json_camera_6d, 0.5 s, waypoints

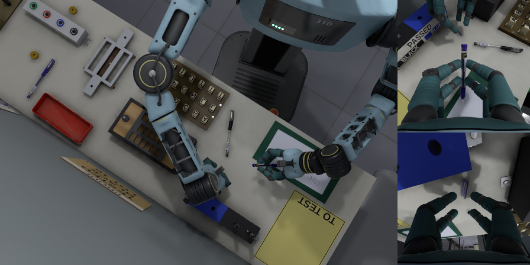R 48 129 1135, 19 -5 98, -67 -74 9, 23, tips 18 -20 131, 19 20 131, -19 20 131, -19 -20 131. L 200 98 1109, -68 11 73, -4 -99 12, 3, tips 19 9 131, 19 -10 131, -19 -10 130, -19 9 130. Base. Camera 1186, -1 -11 -99
{"right": {"position": [0.048, 0.129, 1.135], "rotation": [-0.717, 0.675, 0.175, -0.671, -0.736, 0.088], "gripper": 0.023, "thumb": [0.018, -0.020, 0.131], "index": [0.019, 0.020, 0.131], "middle": [-0.019, 0.020, 0.131], "ring": [-0.019, -0.020, 0.131]}, "left": {"position": [0.200, 0.098, 1.109], "rotation": [-0.734, -0.051, -0.677, -0.038, -0.993, 0.115], "gripper": 0.003, "thumb": [0.019, 0.009, 0.131], "index": [0.019, -0.010, 0.131], "middle": [-0.019, -0.010, 0.130], "ring": [-0.019, 0.009, 0.130]}, "base": [0.000, 0.000, 0.000]}

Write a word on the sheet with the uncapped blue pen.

{"right": {"position": [0.048, 0.129, 1.135], "rotation": [-0.717, 0.675, 0.174, -0.671, -0.736, 0.088], "gripper": 0.023, "thumb": [0.018, -0.020, 0.131], "index": [0.019, 0.019, 0.131], "middle": [-0.019, 0.019, 0.131], "ring": [-0.019, -0.019, 0.131]}, "left": {"position": [0.201, 0.099, 1.116], "rotation": [-0.734, -0.051, -0.678, -0.038, -0.993, 0.116], "gripper": 0.000, "thumb": [0.019, -0.014, 0.117], "index": [0.019, 0.024, 0.107], "middle": [-0.019, 0.024, 0.107], "ring": [-0.019, -0.022, 0.109]}, "base": [0.000, 0.000, 0.000]}
